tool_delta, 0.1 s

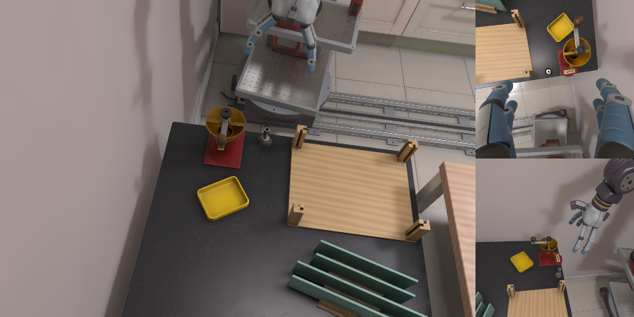R 133 629 671, -14 97 -21, -97 -9 24, 126, tips 18 -74 147, 18 74 147, -18 74 147, -18 -74 147. Base. Camera 929, 5 85 52, 100 -6 0

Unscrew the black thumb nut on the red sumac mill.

R503502501500500504500t500501500i500499500m500499500r500501500 B500500500
